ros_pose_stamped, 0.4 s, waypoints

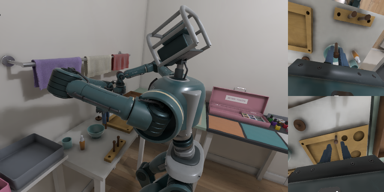R 487 -279 121, 0 1 -100, 1 -100 -1, 30. L 386 35 134, 0 -1 -100, 0 100 -1, 15. Base. Camera -52 633 586, 32 -88 -36, -92 -38 10
right_pose: {position: {x: 0.4871, y: -0.2792, z: 0.1205}, orientation: {x: -1.000, y: -0.004, z: -0.001, w: 0.003}}
right_gripper: {position: 0.0298}
left_pose: {position: {x: 0.3861, y: 0.0354, z: 0.1343}, orientation: {x: -0.001, y: 1.000, z: -0.003, w: 0.001}}
left_gripper: {position: 0.0148}
base: {forward: 0.0000, left: 0.0000, turn_left: 0.000}

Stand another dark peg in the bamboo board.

right_pose: {position: {x: 0.4871, y: -0.2792, z: 0.1205}, orientation: {x: -1.000, y: -0.004, z: -0.001, w: 0.004}}
left_pose: {position: {x: 0.4758, y: -0.0888, z: 0.1090}, orientation: {x: -0.001, y: 1.000, z: -0.008, w: 0.001}}
left_gripper: {position: 0.0094}
base: {forward: -0.0001, left: 0.0000, turn_left: 0.000}
